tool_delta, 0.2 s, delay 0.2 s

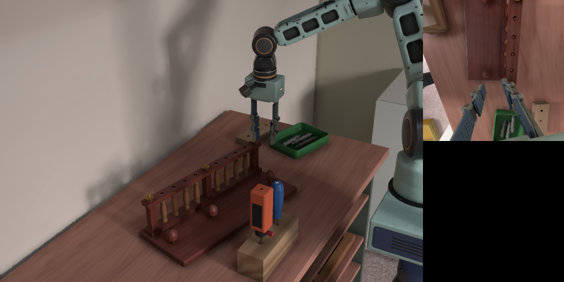R 122 769 1424, 0 100 1, -87 0 49, 40. Base. Camera 938, -2 48 88, 100 4 0

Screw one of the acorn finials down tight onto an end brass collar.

R505488508500500408500 B500500500
